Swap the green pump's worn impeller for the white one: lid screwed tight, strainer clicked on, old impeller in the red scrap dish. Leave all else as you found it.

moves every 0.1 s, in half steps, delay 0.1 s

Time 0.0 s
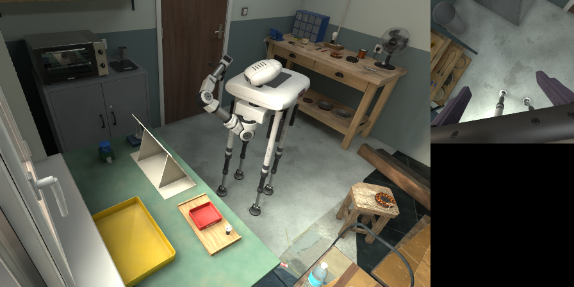C537 R512711696460591507513498599110e500693616

hold
R500498500
R500492500e500492500
R500484500e500484500
R500478500e500476500
R500472500e500470500
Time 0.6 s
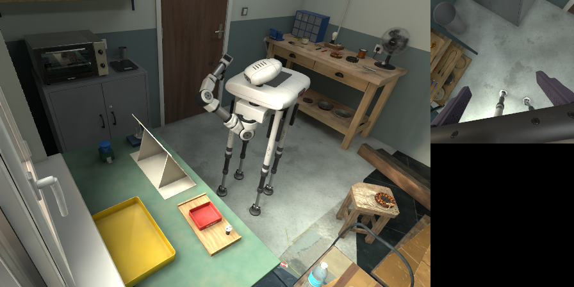C537 R512708696460591507513498599110e500690616

R500462500e500462500
R500456500e500458500
R500450500e502454501
R500448500e504452501
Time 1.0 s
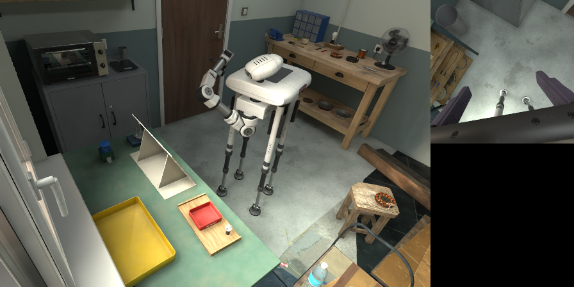C537 R512700696460591507513498599110e501681616

R500454500e502456501
R500460500e500460500
R500460500e500460500
R500458500e500458500
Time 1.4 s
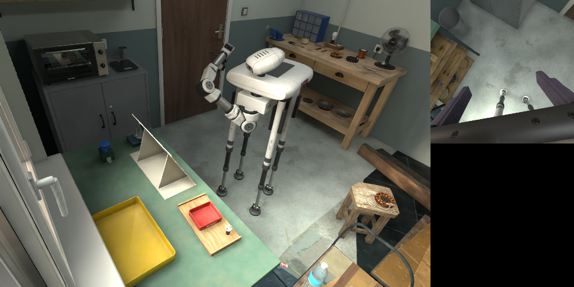C537 R512690696460591507513498599110e501672616

R500458500e500458500
R500460500e500458500
R500458500e500458500
R500460500e500458500
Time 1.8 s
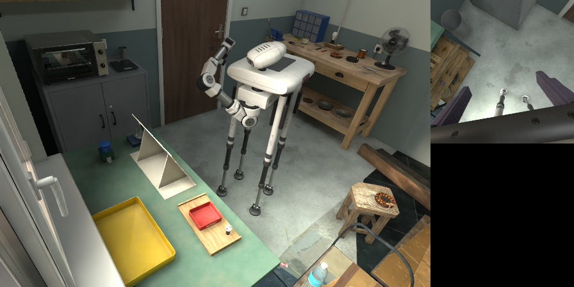C537 R512681696460591507513498599110e501662616

R500458500e500458500
R500458500e500458500
R500460500e500458500
R500458500e500458500
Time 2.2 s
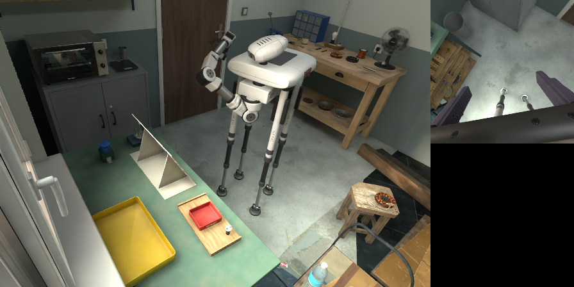C537 R512671696460591507513498599110e501653616

R500458500e500458500
R500460500e500458500
R500458500e500458500
R500458500e500458500
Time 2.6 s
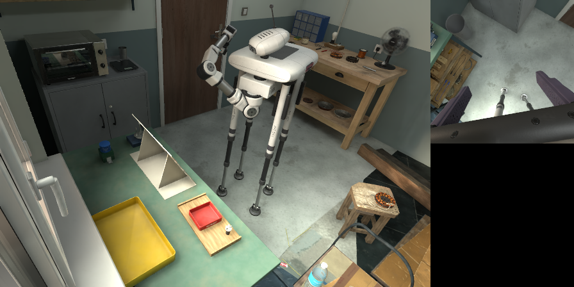C537 R512663696460591507513498599110e501644616

R500458500e500458500
R500460500e500460500
R500462500e500462500
R500460500e500462500
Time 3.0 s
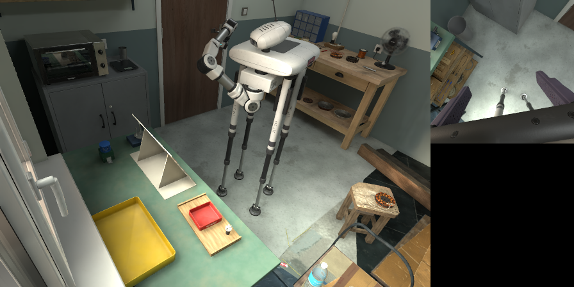C537 R512654696460591507513498599110e501636616

R500462500e500462500
R500462500e500462500
R500462500e500462500
R500462500e500462500
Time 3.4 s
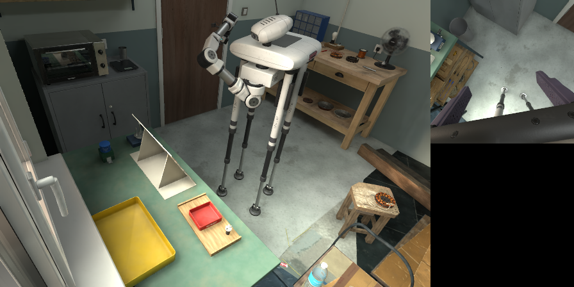C537 R512645696460591507513498599110e501627616

R500464500e498462499
R500460500e500458500
R500458500e500458500
R500460500e500460500
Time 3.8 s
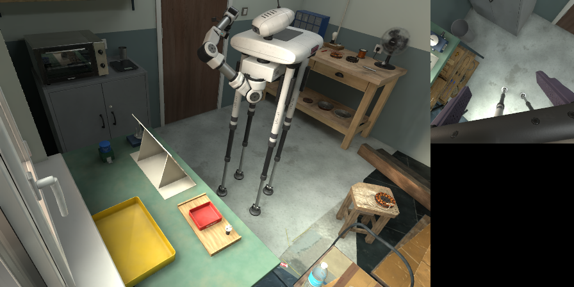C537 R512637696460591507513498599110e501619616

R500462500e498462499
R500466500e498462499
R500474500e496466499
R500482500e496478499
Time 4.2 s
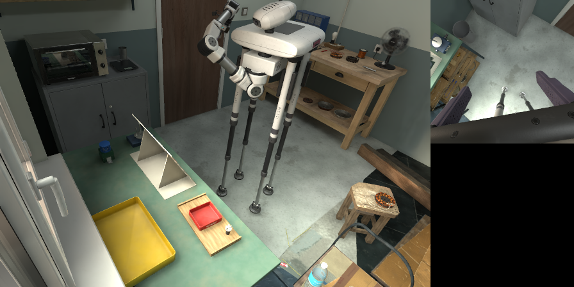C537 R512629696460591507513498599110e500611616

R500488500e500488500
hold
hold
hold
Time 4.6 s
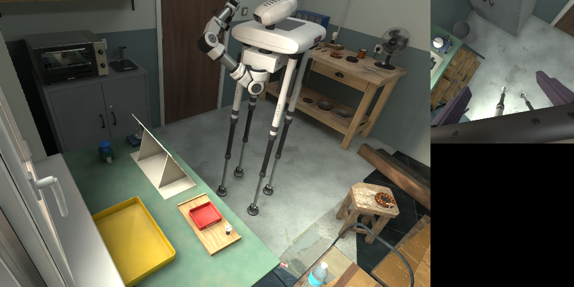C537 R512627696460591507513498599110e500609616

hold
B501497498
B504492493
B508484488
R496502501 B511477482
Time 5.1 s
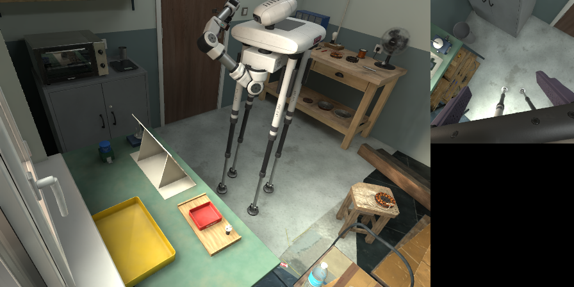C537 R510627698460591508515498599110e496609618

B514471478
B516466474
B518463471
B519460469
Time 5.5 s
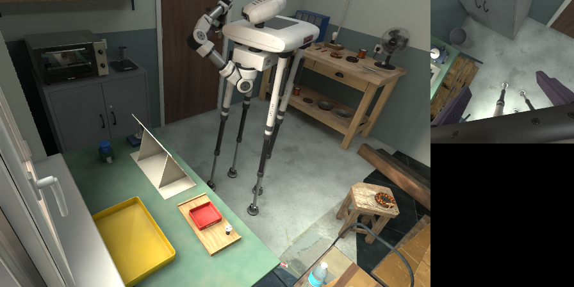C537 R498627707460591511521498598110e477609629

B519459468
B518460468
B518462470
B517465473
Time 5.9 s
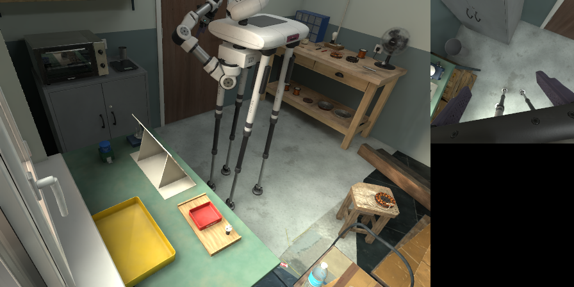C537 R483627721462591514531498595110e456609645

B515469476
B512474479
B509480484
B506487490
